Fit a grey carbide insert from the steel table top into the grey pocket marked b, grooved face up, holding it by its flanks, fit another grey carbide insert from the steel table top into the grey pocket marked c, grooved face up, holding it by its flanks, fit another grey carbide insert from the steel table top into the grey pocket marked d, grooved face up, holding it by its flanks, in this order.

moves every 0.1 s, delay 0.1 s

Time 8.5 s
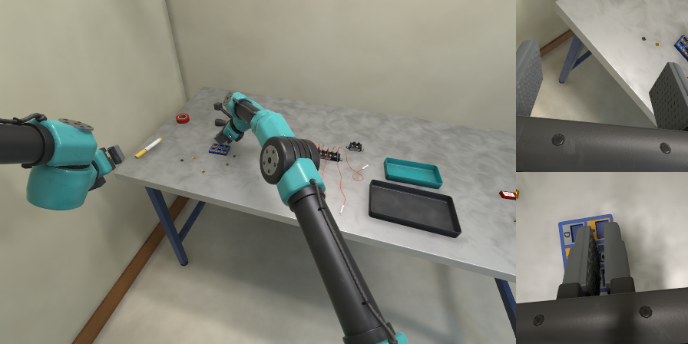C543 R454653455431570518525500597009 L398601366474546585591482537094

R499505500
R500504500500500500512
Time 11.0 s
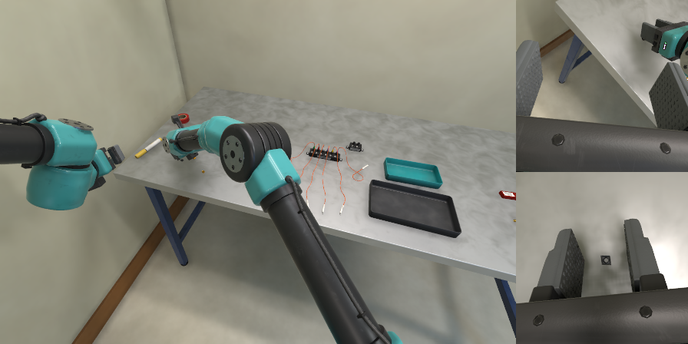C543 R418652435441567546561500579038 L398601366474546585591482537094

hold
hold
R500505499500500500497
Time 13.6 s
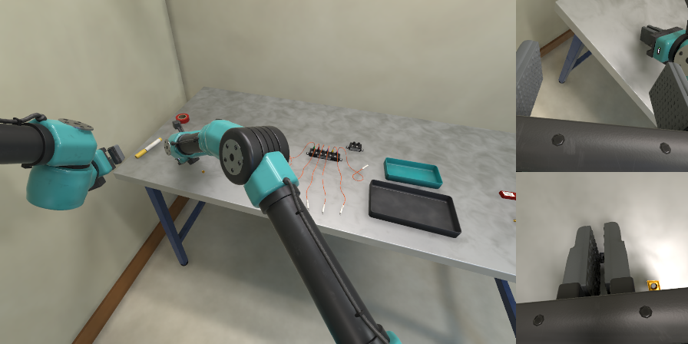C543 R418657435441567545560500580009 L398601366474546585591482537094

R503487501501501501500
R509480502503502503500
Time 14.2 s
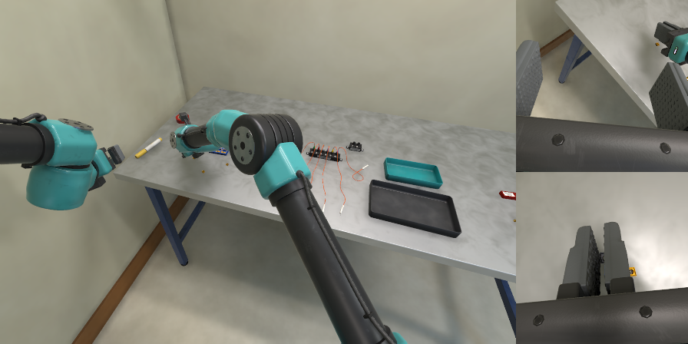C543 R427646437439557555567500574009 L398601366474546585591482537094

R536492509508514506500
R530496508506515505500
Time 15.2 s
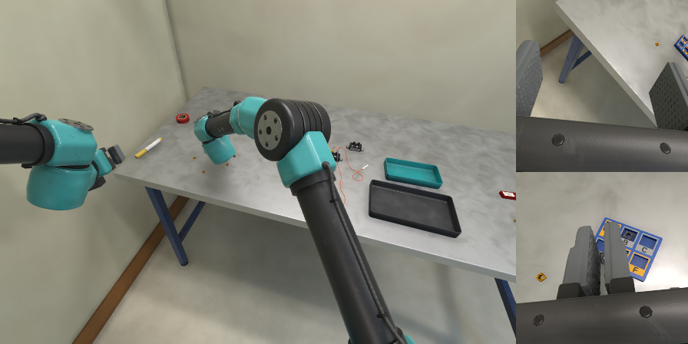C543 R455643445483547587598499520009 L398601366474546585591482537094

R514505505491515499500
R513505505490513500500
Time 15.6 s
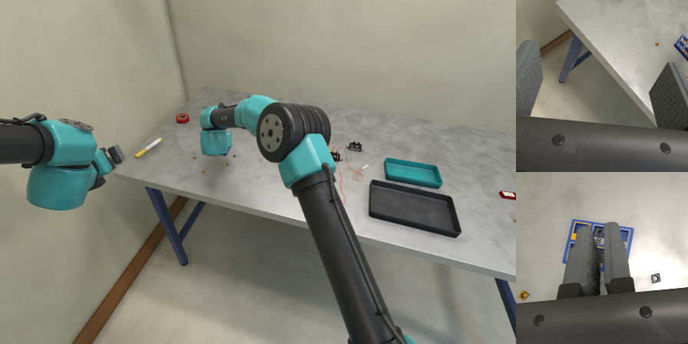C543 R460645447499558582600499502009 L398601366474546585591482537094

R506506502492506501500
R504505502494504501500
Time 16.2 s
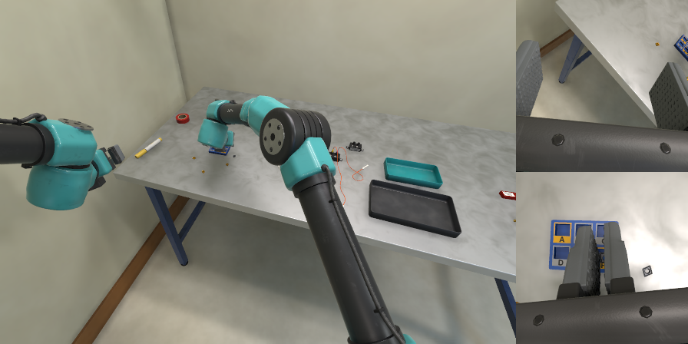C543 R462648448506567574600500492009 L398601366474546585591482537094

hold
R500502505
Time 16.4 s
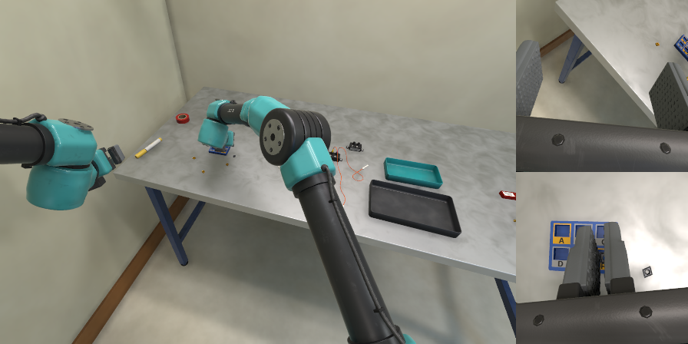C543 R462648448506567574600500492009 L398601366474546585591482537094

R500504510
R501506513
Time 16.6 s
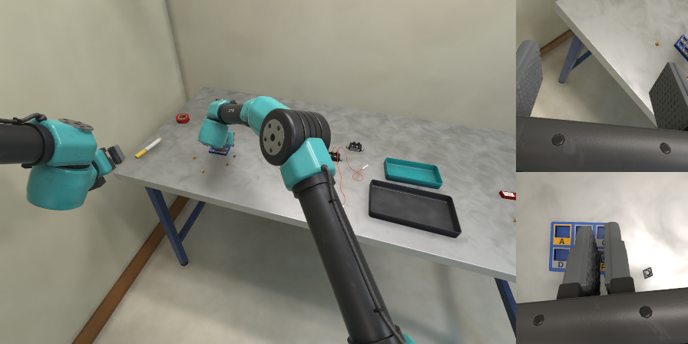C543 R462649450506567574600500492009 L398601366474546585591482537094

R501506513
R501509511
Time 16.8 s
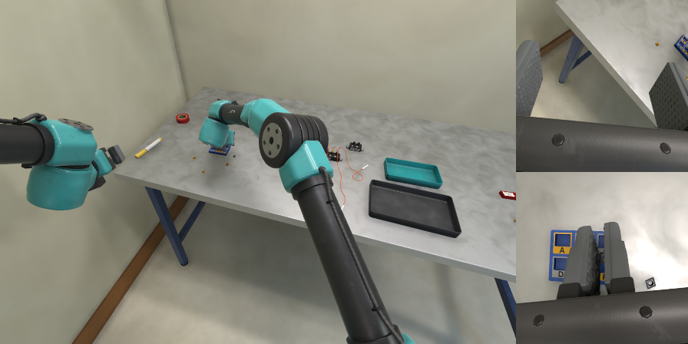C543 R462651453506567574600500492009 L398601366474546585591482537094

R500509508
R500509504
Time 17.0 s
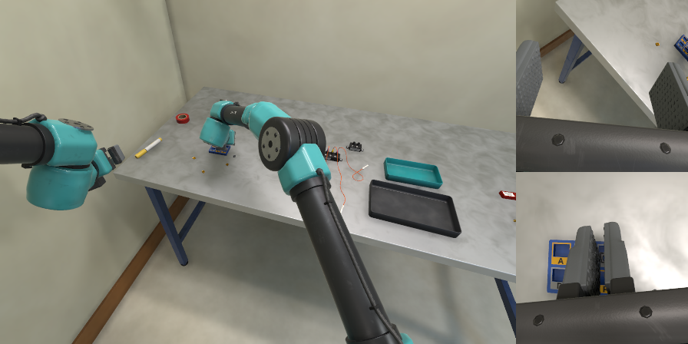C543 R463652455506567574600500492009 L398601366474546585591482537094

R500507501
R500505500
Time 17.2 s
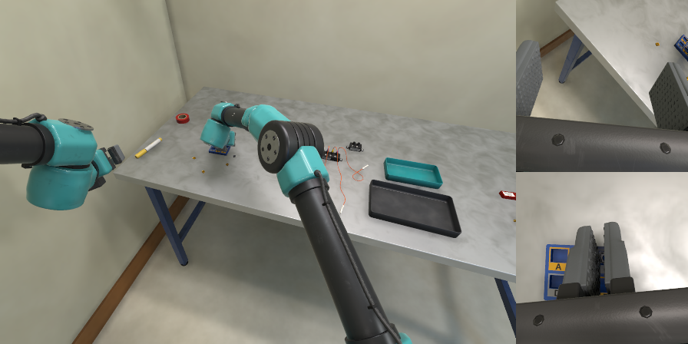C543 R463654456506567574600500492009 L398601366474546585591482537094

R500503500500500500512
R500501500
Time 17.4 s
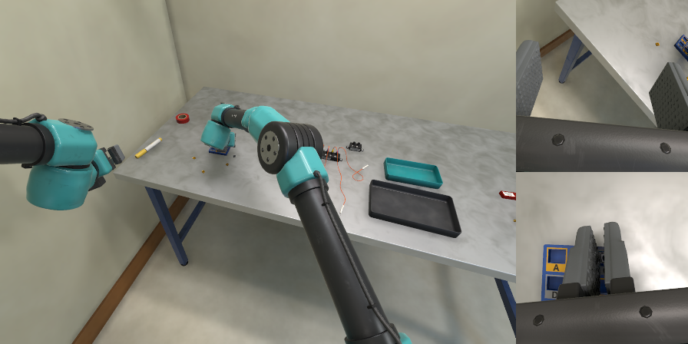C543 R462655456506567574600500492009 L398601366474546585591482537094

hold
hold
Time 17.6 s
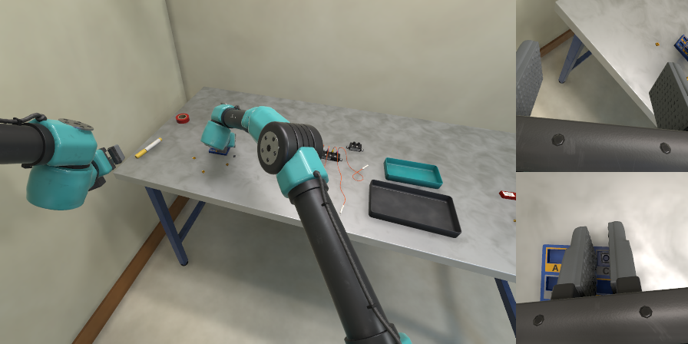C543 R463655456506567574600500492021 L398601366474546585591482537094

hold
hold
R500495499500500500509
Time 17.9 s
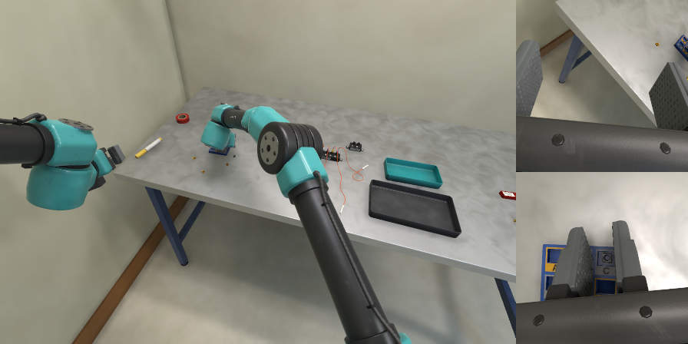C543 R462655456506567574600500492021 L398601366474546585591482537094

R501490498500500500518
R504485495500499500500
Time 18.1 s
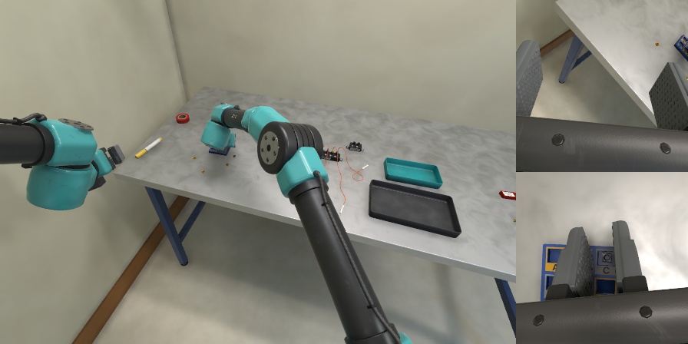C543 R463653455506567574600500492026 L398601366474546585591482537094

R507483490500497500500
R511487481500495500500
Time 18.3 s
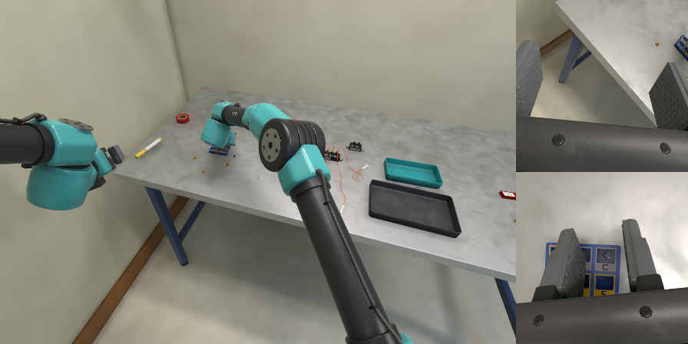C543 R464650454505567574600500493039 L398601366474546585591482537094

R515496476500493500500
R514504478500493500500
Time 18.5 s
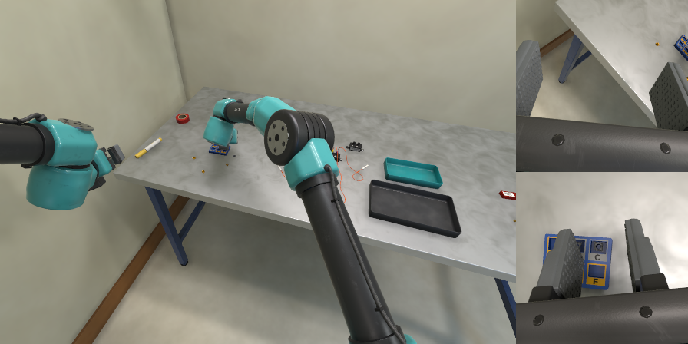C543 R466648449502567574600500498039 L398601366474546585591482537094

R511509483500494500500
R506511490
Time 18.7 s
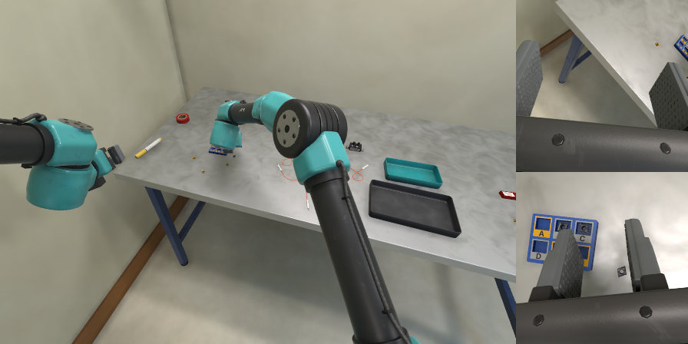C543 R470650444497566575600500504039 L398601366474546585591482537094

R504508496499499500500
R501505499499499500500
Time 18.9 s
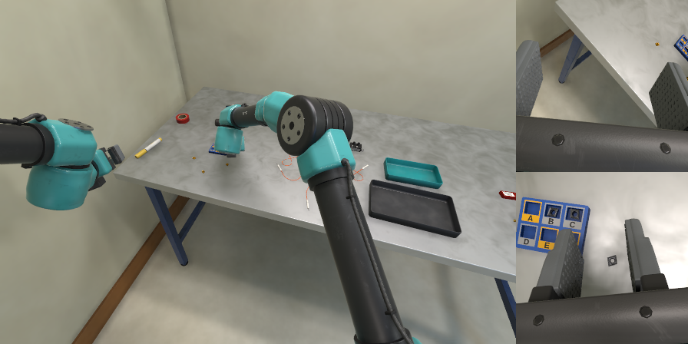C543 R470651443496567575600500505039 L398601365474546585591482537094

hold
hold
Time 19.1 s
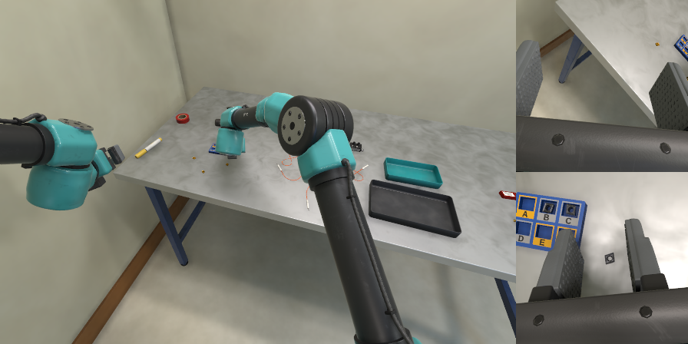C543 R471652443496567574600500506039 L398601366474546585591482537094

hold
R500504500500500500497
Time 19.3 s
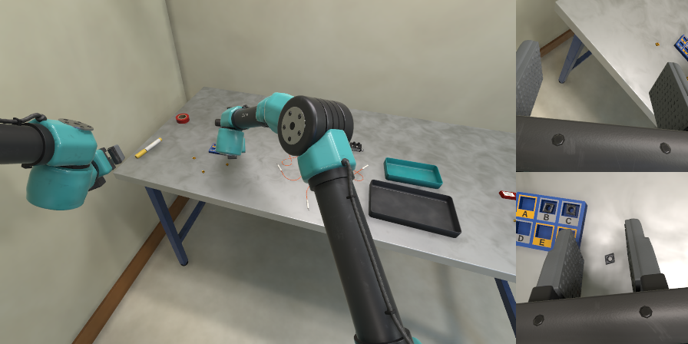C543 R471652443496567574600500506039 L398601366474546585591482537094

R501509499500500500496
R501511499
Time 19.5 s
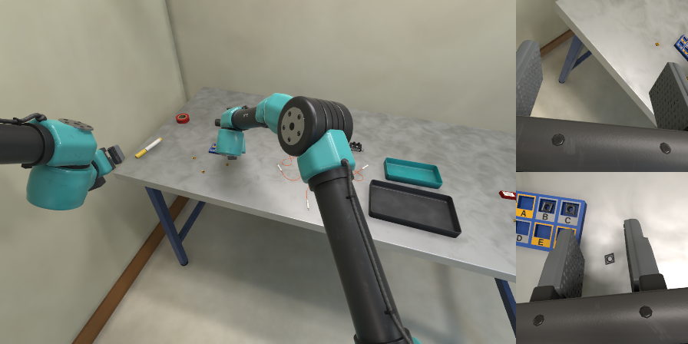C543 R471654443496567574600500506035 L398601366474546585591482537094

R500509500500500500497
R500507500
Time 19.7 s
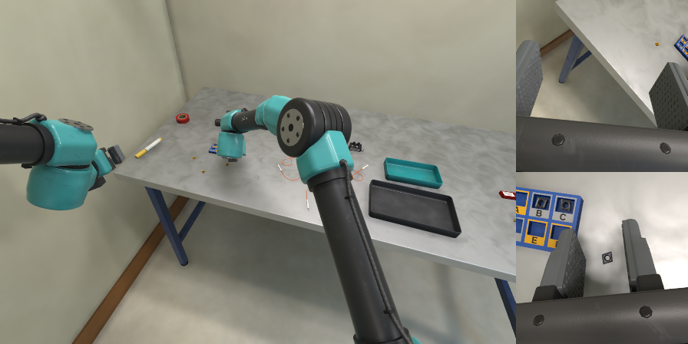C543 R471656443496567574600500506032 L398601366474546585591482537094

R500504500500500500497
R500502500
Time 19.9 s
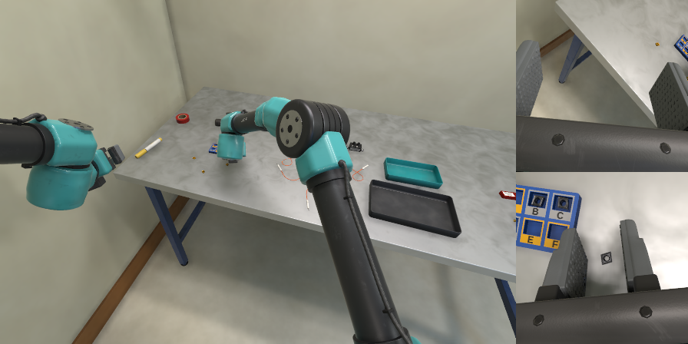C543 R471657443496567574600500506029 L398601366474546585591482537094

R500501500500500500497
R500500500
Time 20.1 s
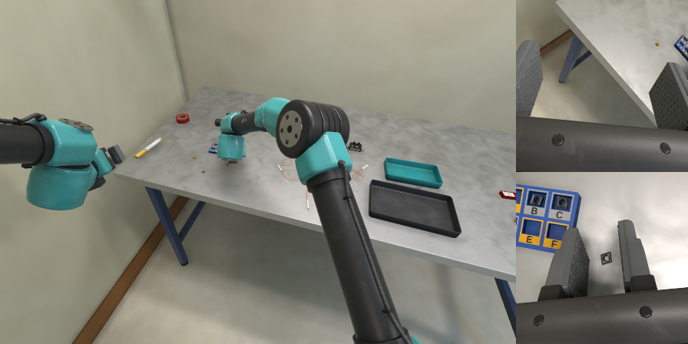C543 R471657443496567574600500506026 L398601366474546585591482537094

R500500500500500500497
hold
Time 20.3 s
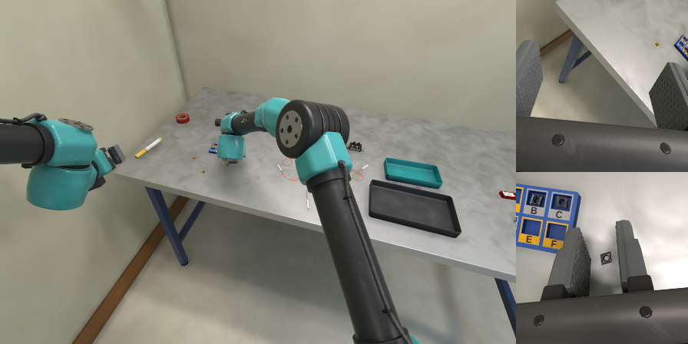C543 R471657443496567574600500506023 L398601366474546585591482537094

R500500500500500500497
hold
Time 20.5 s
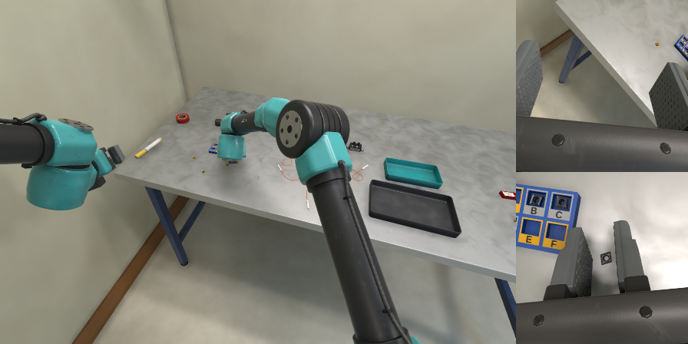C543 R471657443496567574600500506020 L398601366474546585591482537094

R500500500500500500497
hold
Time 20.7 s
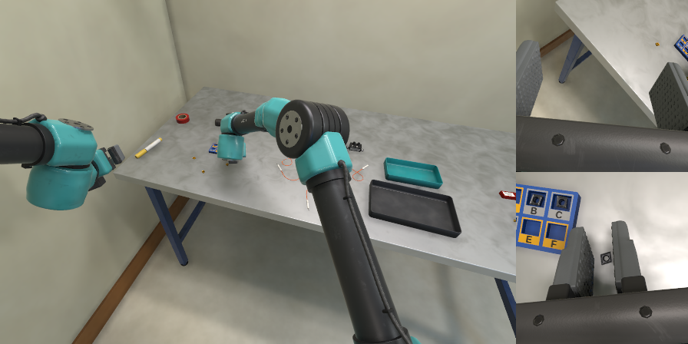C543 R471657443496567574600500506017 L398601366474546585591482537094

R500500500500500500497
hold
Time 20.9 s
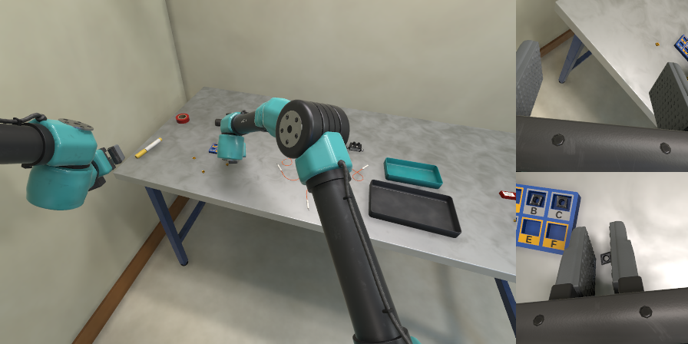C543 R471657443496567574600500506014 L398601366474546585591482537094

R500500500500500500497
hold
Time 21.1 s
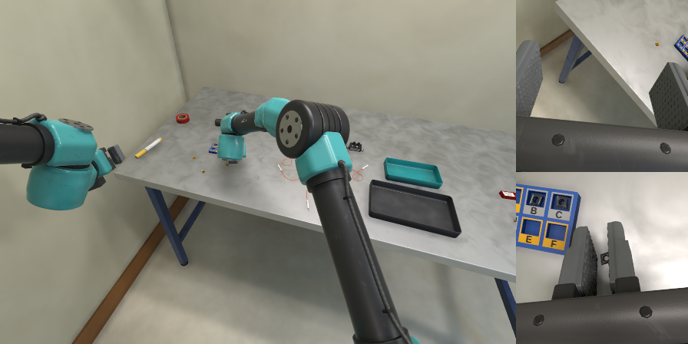C543 R471657443496567574600500506011 L398601366474546585591482537094

R500500500500500500497
hold
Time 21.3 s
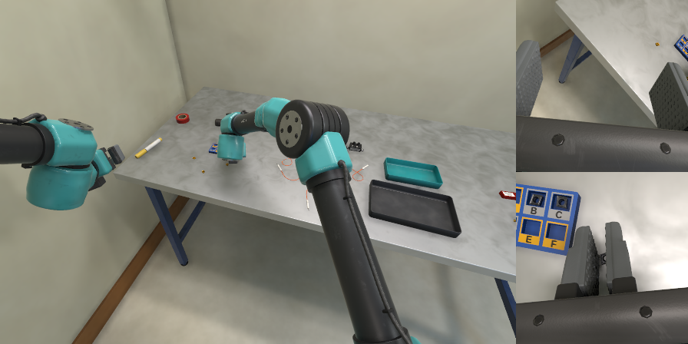C543 R471657443496567574600500506009 L398601366474546585591482537094

hold
hold
R499494500
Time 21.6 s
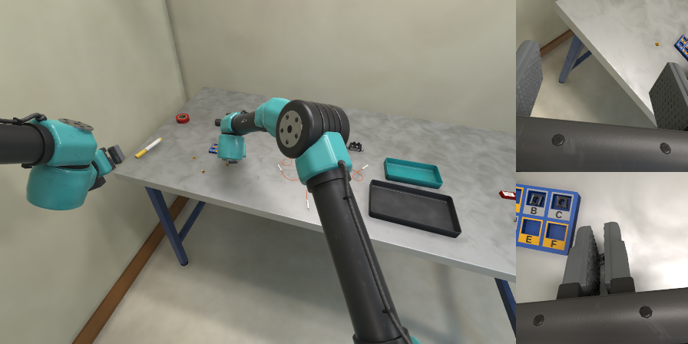C543 R471657443496567574600500506009 L398601366474546585591482537094

R498488501
R494482502500503500500
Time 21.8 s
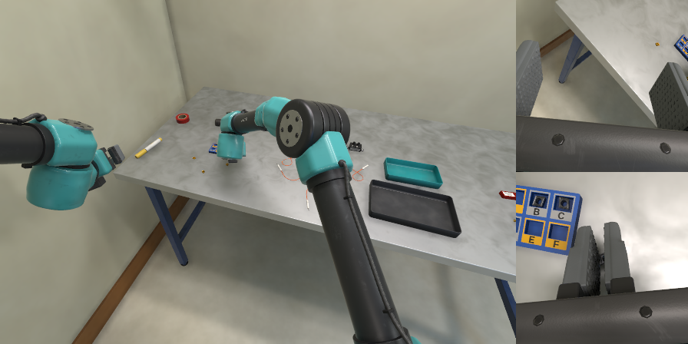C543 R471655443496567574600500506009 L398601366474546585591482537094

R488480503500506500500
R481480504500510500500
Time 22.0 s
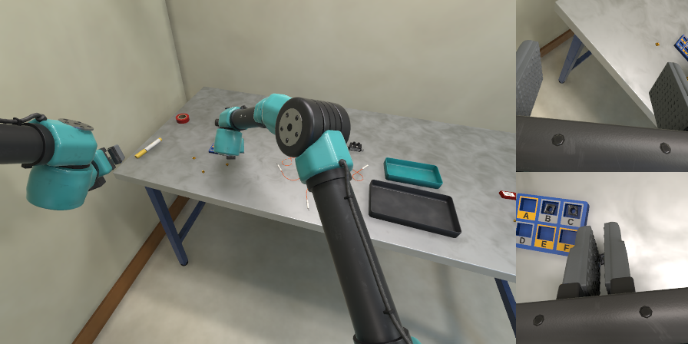C543 R468650443499567574600500501009 L398601366474546585591482537094

R476485506500514500500
R473491507500516500500
